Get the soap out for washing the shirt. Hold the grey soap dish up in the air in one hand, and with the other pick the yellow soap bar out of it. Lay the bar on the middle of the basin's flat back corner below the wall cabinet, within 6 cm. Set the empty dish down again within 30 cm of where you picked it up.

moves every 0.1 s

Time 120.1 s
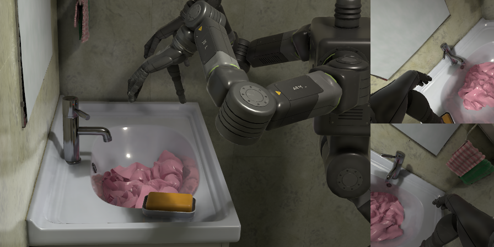C521 R491624694500600500401500512096t515488623i521606624m504606625r487607622l472604602e548630738 L487620600500600500599500488096t515512623i521394624m504394625r487393622l472396602e531601526

R501499500 L501499500
hold
Li501500500r500511501l500502501
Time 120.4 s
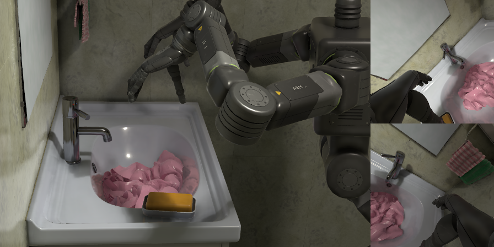C521 R491624694500600500401500512096t515488623i521606624m504606625r487607622l472604602e548630738 L487620600500600500599500488096t515512623i521394624m504394625r488394622l472396602e531601526

Li502500500m501500500r500542494l502524507
Li502500500m502500500r502563467l506554496
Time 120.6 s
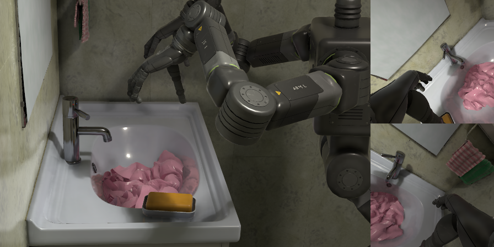C521 R491624694500600500401500512096t515488623i521606624m504606625r487607622l472604602e548630738 L487620600500600500599500488096t515512623i523395624m505394625r487425619l473413608e531601526

Lr503549448l507560468
Lr502521458l504536455
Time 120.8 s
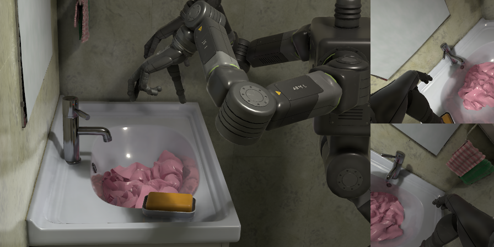C521 R491624694500600500401500512096t515488623i521606624m504606625r487607622l472604602e548630738 L487620600500600500599500488096t515512623i523394624m506394625r490460579l478460585e531601526

Ll501509466
Ll500499487
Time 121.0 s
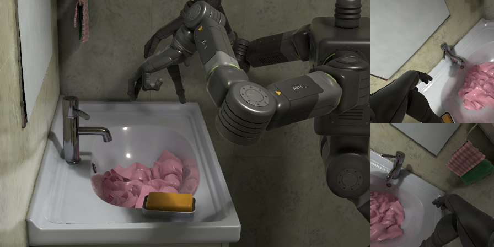C521 R491624694500600500401500512096t515488623i521606624m504606625r487607622l472604602e548630738 L487620600500600500599500488096t515512623i523394624m506394625r490461570l478462564e531601526

Lr500499495l501500495
Lr500499496l501500497
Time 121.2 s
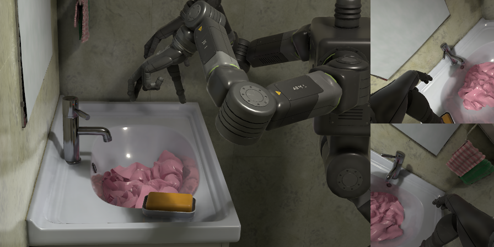C521 R491624694500600500401500512096t515488623i521606624m504606625r487607622l472604602e548630738 L487620600500600500599500488096t515512623i523394624m506394625r490460567l479462561e531601526

Ri501500500r500489501l500498501 Lr500500498
Ri502500500m501500500r500458494l502476507 Lr500500499
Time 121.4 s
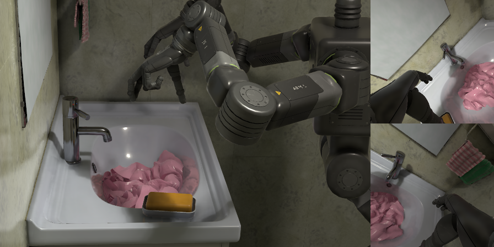C521 R491624694500600500401500512096t515488623i522605624m504606625r487598623l472602604e548630738 L487620600500600500599500488096t515512623i523394624m506394625r490460566l479461560e531601526

Rm502500500r502437467l506446496
Rm502500500r503451448l507440468
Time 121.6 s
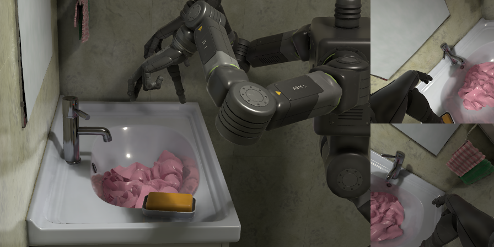C521 R491624694500600500401500512096t515488623i523605624m505606625r489548601l476560605e548630738 L487620600500600500599500488096t515512623i523394624m506394625r490460566l479461560e531601526

Ri501500500l504464455
Rl501491466
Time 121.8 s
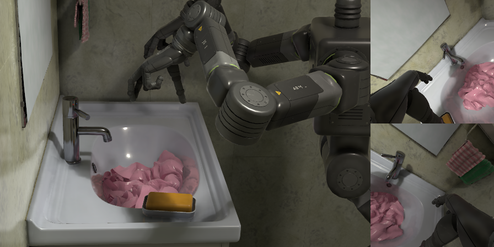C521 R491624694500600500401500512096t515488623i523605624m506606625r490539572l478538569e548630738 L487620600500600500599500488096t515512623i523394624m506394625r490460566l479461560e531601526

Rl500501487
Rr500501495l501500495
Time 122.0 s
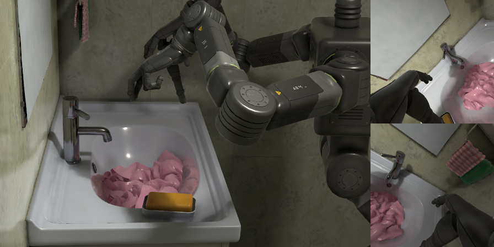C521 R491624694500600500401500512096t515488623i524605624m506606625r490539570l478539563e548630738 L487620600500600500599500488096t515512623i523394624m506394625r490460566l479461560e531601526

R501500493500498500500l501500497e499498500 L502500500500501500500
R501502482500494500500e497494500 L502501499499503500500
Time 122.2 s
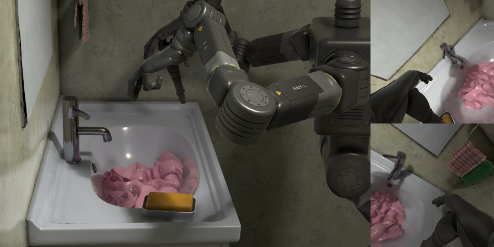C521 R491625693500600500401500510096t515488623i524605624m506606625r490540567l479539560e548630738 L487621600500600500599500487096t515512623i523394624m506394625r490460566l479461560e531601526

R500505468500488500500e495489500 L503505497498506501500
R499507455500484500500e492484499 L504509495496509501500
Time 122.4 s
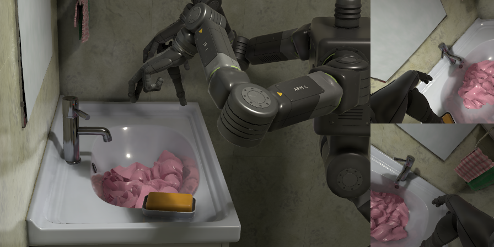C521 R490626685500600500400500501096t515488623i524605624m506606625r490540566l479539560e547628738 L488622599500600498598500482096t515512623i523394624m506394625r490460566l479461560e532602525

R499509447500482500500e489479497 L505513493495513501500
R500509445500481500500e486484490 L506515491494516502500
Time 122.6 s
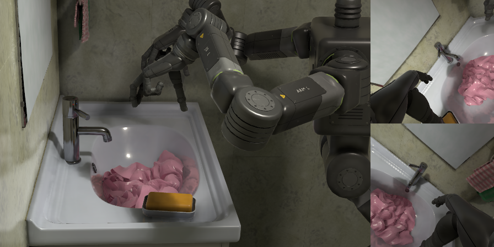C521 R490628674501600501401501488096t515488623i524605624m506606625r490540566l479539560e544624737 L488625598499600494596500472096t515512623i523394624m506394625r490460566l479461560e534603523

R500509445499481500500e484495480 L506517490494518503500
R500509444499480500500 L507517491494519503500
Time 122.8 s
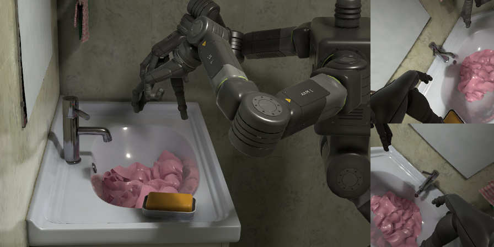C521 R490630663501600500403501475096t515488623i524605624m506606625r490540566l479539560e541622733 L489629595495599490592500460096t515512623i523394624m506394625r490460566l479461560e537604520

R500510445499480500500 L507517491494519503500
R501509446500481501500 L507517491494519504500
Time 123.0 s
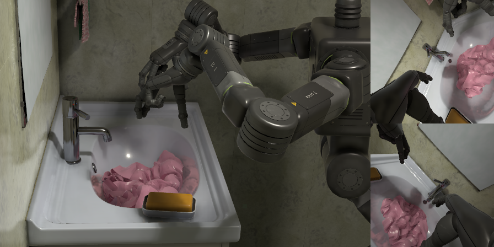C521 R490633652501600501408501461096t515488623i524605624m506606625r490540566l479539560e538623727 L491632593492599487585500448096t515512623i523394624m506394625r490460566l479461560e541605517

R502509447500481501500 L507517491494519504500
R504509447499481501500 L508517491494519504500
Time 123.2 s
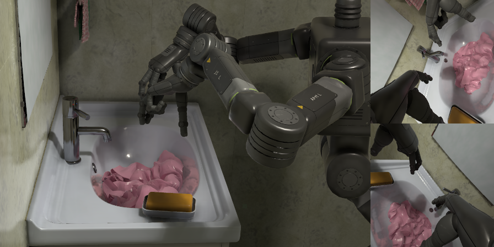C521 R491634640500600501414501449096t515488623i524605624m506606625r490540566l479539560e535624720 L492636591487598484578500437096t515512623i523394624m506394625r490460566l479461560e545607514

R507509458498484501500 L508516491495518505500
R512509474498488501500 L508516491495518506500
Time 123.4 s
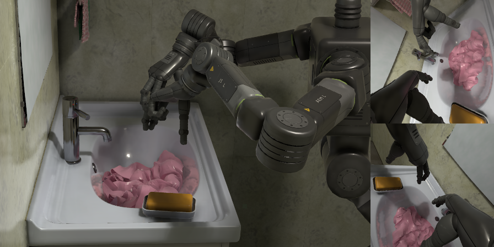C521 R492637632500600500420500440096t515488623i524605624m506606625r490540566l479539560e533625714 L493640589481597482569500427096t515512623i523394624m506394625r490460566l479461560e549607511

R511505490498494502500 L508516490496518506500
L508516491496519505500
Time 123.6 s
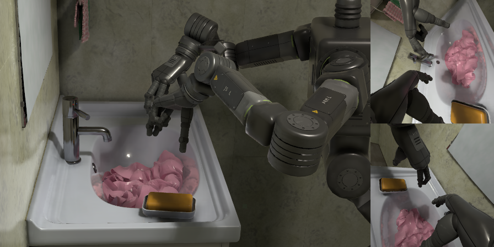C521 R494638630498600499422498437096t515488623i524605624m506606625r490540566l479539560e533627713 L494643587475595482559500419096t515512623i523394624m506394625r490460566l479461560e554607508

R502500501 L507517490496519506500
L506517490497519506500
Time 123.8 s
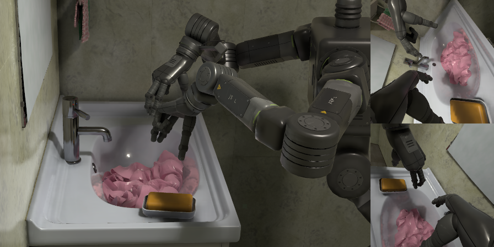C521 R494638630498600499422498438096t515488623i524605624m506606625r490540566l479539560e533627713 L495647585469593483547500412096t515512623i523394624m506394625r490460566l479461560e559607505

L507517489497518506500
L507517489498518507500
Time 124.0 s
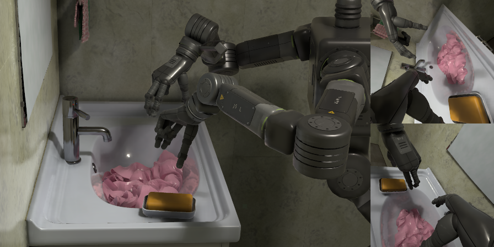C521 R494638630498600499422498438096t515488623i524605624m506606625r490540566l479539560e533627713 L496650583463592486536500407096t515512623i523394624m506394625r490460566l479461560e564607503

L508518490498519507500
L507518489498519507500
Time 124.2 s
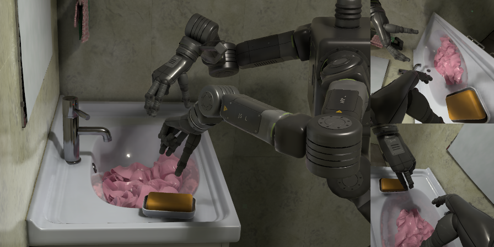C521 R494638630498600499422498438096t515488623i524605624m506606625r490540566l479539560e533627713 L497654581457590490523500403096t515512623i523394624m506394625r490460566l479461560e568605501

L507519489499519507500
L507520489499519507500
